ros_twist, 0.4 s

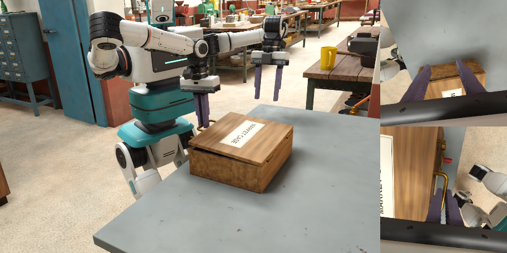R 336 -32 117, 5 2 -100, -93 -36 -6, 9. L 388 230 164, 7 -18 -98, 94 34 0, 61. Base. Camera 1154 -670 538, -75 53 -38, 60 80 -6

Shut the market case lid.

right_twist: {linear: {x: -0.004, y: -0.001, z: -0.055}, angular: {x: -0.05, y: 0.10, z: 0.00}}
right_gripper: {position: 0.024}
left_twist: {linear: {x: 0.000, y: 0.000, z: 0.000}, angular: {x: 0.00, y: 0.00, z: 0.00}}
left_gripper: {position: 0.061}
cmd_vel: {linear: {x: 0.000, y: 0.000}, angular: {z: 0.000}}
